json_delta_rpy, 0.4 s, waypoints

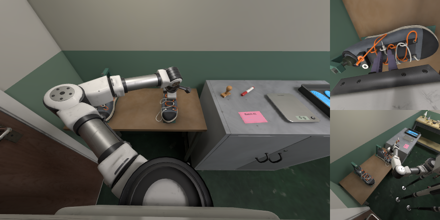R 748 -27 128, 43 0 -90, -90 -1 -43, 15. Base. Camera 246 1 602, 63 1 -77, 1 -100 0

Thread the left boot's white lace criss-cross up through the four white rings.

{"arm": {"position": {"x": -6.7, "y": -0.6, "z": 13.8}, "rotation": {"roll": 0.0, "pitch": 0.0, "yaw": 0.1}}, "base": {"forward": 0.0, "left": 0.1, "turn_left": 0.0}}
